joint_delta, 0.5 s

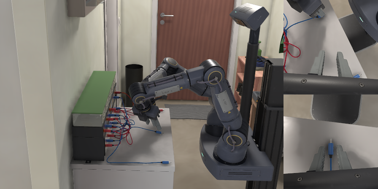R joints -3 60 54 77 -41 98 -127, 410 17 46, -37 -8 -93, -20 98 0, 24. L joints -15 27 -30 76 20 98 -130, 449 207 155, -26 -51 -82, -88 47 -1, 24. Torso joints 347. Base. Camera 471 1699 858, 1 -93 -36, -100 -2 1

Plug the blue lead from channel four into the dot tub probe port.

R498501500499500500500500 L568544567502286571114500
